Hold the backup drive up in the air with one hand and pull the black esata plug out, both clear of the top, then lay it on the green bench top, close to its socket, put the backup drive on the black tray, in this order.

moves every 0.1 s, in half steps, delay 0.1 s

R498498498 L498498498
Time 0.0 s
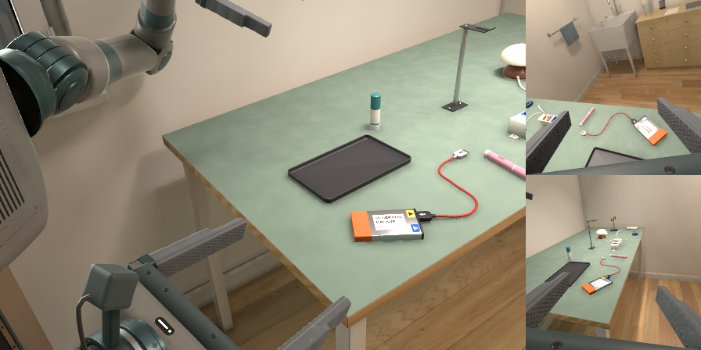C533 R496586338564524573570521432128e404623244 L504555461581542460449518416128e418589536

R498500502 L505506495500500498500
R500502508498502500500 L516518489497500496500
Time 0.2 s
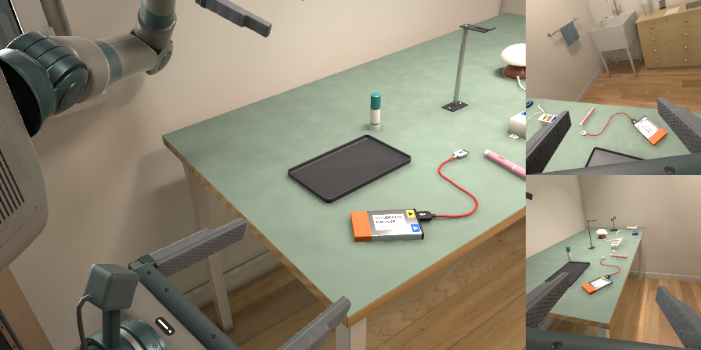C533 R496586338564524573570521432128e404623244 L504555461581542460449518416128e418589536

R501504516496504503500 L537538480494502493500
R503506522496504503500 L555558472492502489500
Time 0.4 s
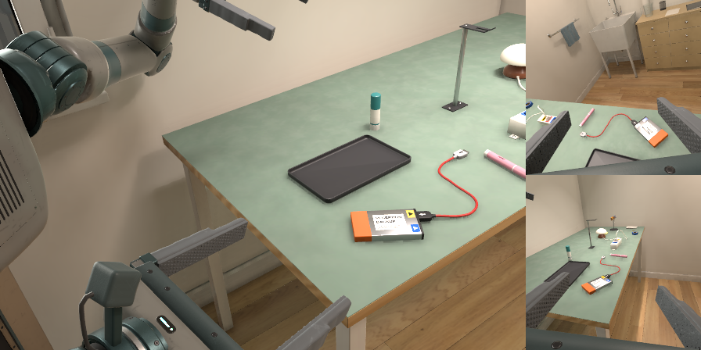C533 R497587339564524573570520431128e405623244 L506557460582541459449518416128e418590536

R504510528495504503500 L571574467489502488500
R505514534495506505496 L580584461489502486500e482530493
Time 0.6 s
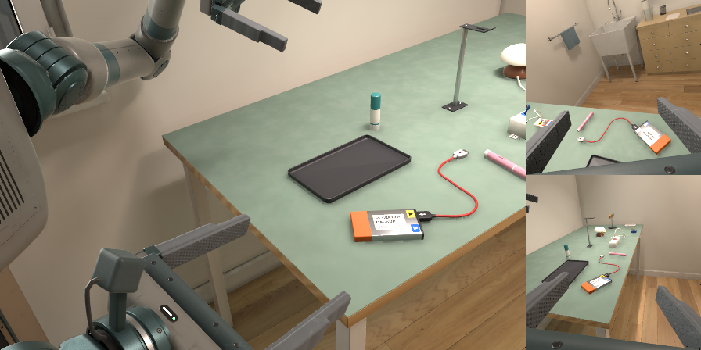C533 R497587341565526571569520430128e407624246 L512563458583538458449518416128e416592535

R506516540493508506500 L583586458489504484500e491526494
R507518545491510508500 L583588458489504484497e504524491
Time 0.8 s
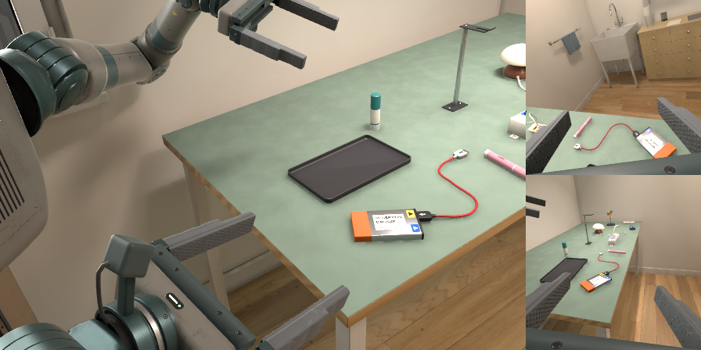C533 R498589344566528570567520428124e410624248 L519571454584533456449517416128e415595535

R509520551489510508500 L584588460489504484500e518528488
R509520553489510508497 L581588459489502484500e531534483
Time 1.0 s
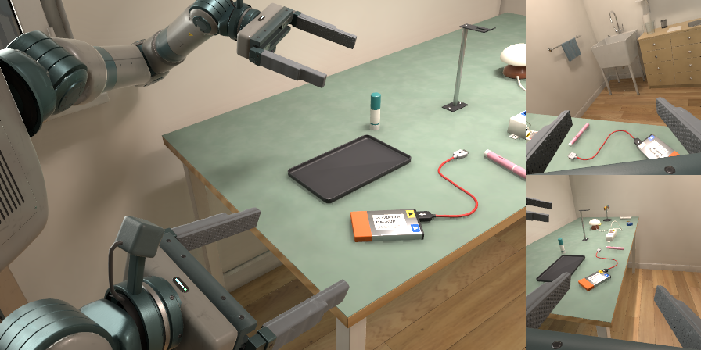C533 R499591349567532567564520426124e413625251 L527579451584527454449516416125e415597534

R511522553489510508500 L581588459489502484500
R509520553489510508500 L581588459489502486496
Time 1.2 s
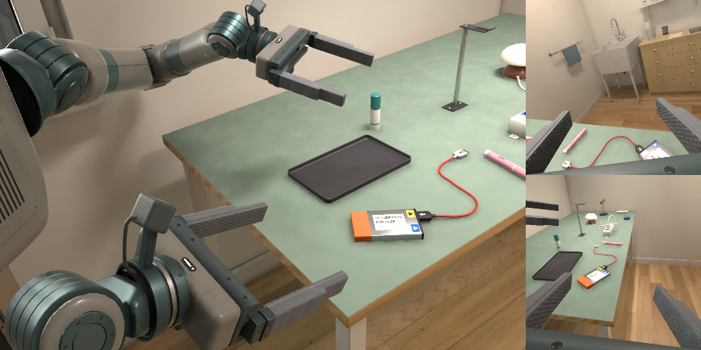C533 R500593353568536564561519423121e419625256 L535587447585522453449516415125e417600533

R509520553489510508500 L579588457491500496500
R509520553491508508497 L570586455496496509500
